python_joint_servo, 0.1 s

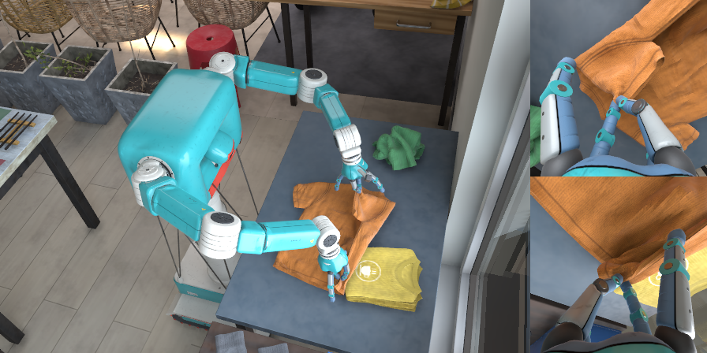R joints 95 50 -108 80 101 -55 45, 580 -261 65, 18 1 -98, 98 0 18, 0, tips 0 -1 124, 83 0 119, 0 11 127, -75 0 122. L joints 80 25 -65 70 -109 83 -31, 575 54 98, 21 -8 -98, -2 -100 7, 0, tips 0 4 124, 75 0 122, 0 -3 127, -76 0 122. Torso joints 411. Base. Camera 765 -1001 1369, -30 60 -74, 94 32 -12
right.servo_j([1.663, 0.880, -1.880, 1.390, 1.766, -0.965, 0.781])
right.gripper.move(0.000)
right.move_thumb(0.000, -0.001, 0.124)
right.move_index(0.083, 0.000, 0.119)
right.move_middle(0.000, 0.011, 0.127)
right.move_ring(-0.075, 0.000, 0.122)
left.servo_j([1.403, 0.430, -1.135, 1.220, -1.896, 1.443, -0.545])
left.gripper.move(0.000)
left.move_thumb(0.000, 0.004, 0.124)
left.move_index(0.075, 0.000, 0.122)
left.move_middle(0.000, -0.003, 0.127)
left.move_ring(-0.076, 0.000, 0.122)
torso.move(0.411)
base.move(0.000, 0.000, 0.000)

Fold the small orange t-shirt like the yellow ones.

right.servo_j([1.656, 0.884, -1.887, 1.413, 1.749, -0.951, 0.803])
right.move_thumb(0.000, 0.031, 0.094)
right.move_index(0.084, 0.000, 0.117)
right.move_middle(0.000, -0.037, 0.075)
left.servo_j([1.383, 0.426, -1.145, 1.229, -1.883, 1.457, -0.539])
left.move_thumb(0.000, -0.028, 0.094)
left.move_index(0.076, 0.000, 0.121)
left.move_middle(0.000, 0.046, 0.074)
